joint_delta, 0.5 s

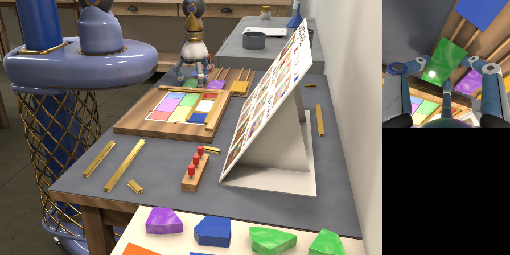R joints -15 30 -4 137 8 13 2, 360 62 15, 0 0 -100, 100 3 0, 64, tips 0 -43 146, 33 21 146, -32 21 146. Torso joints 585. Base. Camera 665 -1079 435, -24 86 -45, 97 26 -2

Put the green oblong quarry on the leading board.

R489456486504493539506485t500510498i496491499m503493499
